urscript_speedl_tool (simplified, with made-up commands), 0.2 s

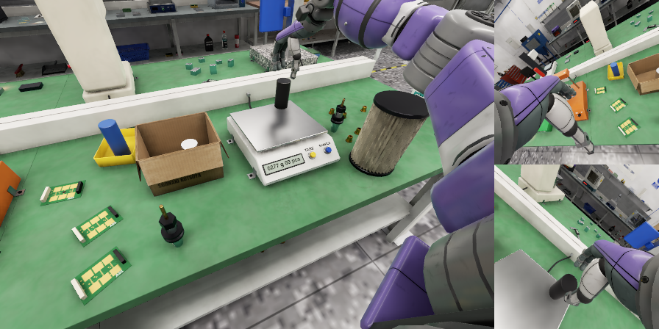R 111 239 656, 0 100 0, -55 0 83, 59, tips 15 10 124, 21 84 126, 4 84 125, -12 84 121. L -325 54 83, 0 100 0, 69 0 -72, 96, tips 15 12 123, 21 -106 124, 4 -106 125, -13 -107 122. Camera 1156, 0 69 72, 100 0 0

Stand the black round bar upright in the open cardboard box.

right: speedl(in_tool([0.000, 0.000, 0.015, 0.00, 0.00, 0.00]), a=5)
right: rq_move(96)
right: set_thumb([0.000, 0.000, 0.000])
right: set_index([0.000, 0.008, 0.000])
right: set_middle([0.000, 0.008, 0.000])
right: set_ring([0.000, 0.007, 0.000])
left: speedl(in_tool([0.000, 0.000, 0.000, 0.00, 0.00, 0.00]), a=5)
left: rq_move(0)
left: set_thumb([0.000, 0.000, 0.000])
left: set_index([0.000, 0.000, 0.000])
left: set_middle([0.000, 0.000, 0.000])
left: set_ring([0.000, 0.000, 0.000])
